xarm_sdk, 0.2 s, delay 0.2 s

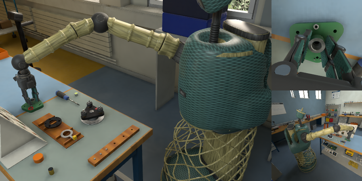R 966 -360 42, 0 0 -100, -87 -49 0, 33. Base. Camera 791 950 805, -28 -80 -53, -94 35 -3
arm.set_servo_cartesian([966.2, -360.3, 41.7, -179.9, 0.1, -60.7])
arm.set_gripper_position(249)
base.move(0.0, 0.0, 0.0)

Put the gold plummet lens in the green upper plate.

arm.set_servo_cartesian([954.9, -349.8, 80.7, -180.1, 0.3, -54.3])
arm.set_gripper_position(0)
